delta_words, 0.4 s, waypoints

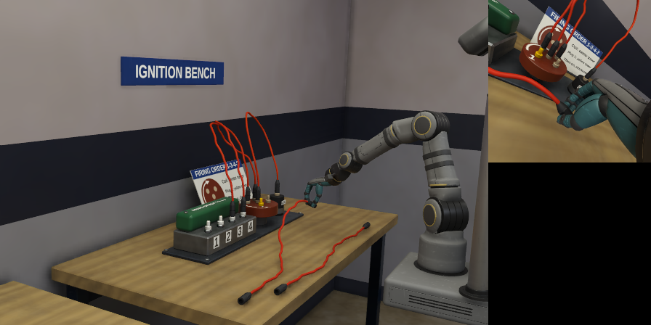R 251 454 1904, -23 97 2, -61 -16 77, 13, tips 13 27 105, 18 51 105, 4 53 106. Base. Camera 556, 1 16 99, 100 -3 0

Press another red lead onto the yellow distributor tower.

R left 79 up 37 tipnear 7 cw 20 tipleft 21 close 12t501516495i500491497m500493497 B500500500
